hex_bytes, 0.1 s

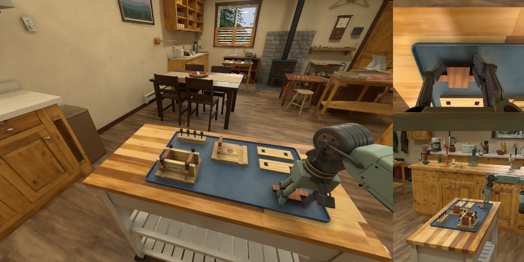R 309 426 263, 2 100 8, -97 0 24, 63. Base. Camera 1365, 0 55 84, 100 0 0

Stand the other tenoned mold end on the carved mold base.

8008008008008008009F4800800800
